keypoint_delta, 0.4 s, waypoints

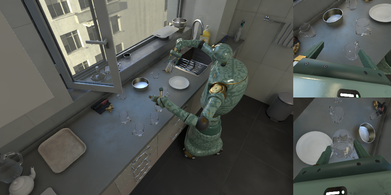R 224 899 1380, -40 76 -51, -90 -44 5, 69. L 52 948 938, -20 60 77, 94 34 -3, 110. Base. Camera 1137, -2 71 71, 100 3 0

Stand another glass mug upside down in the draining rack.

R542512616527516546535554551 L480500425525508479511572452 B500500500
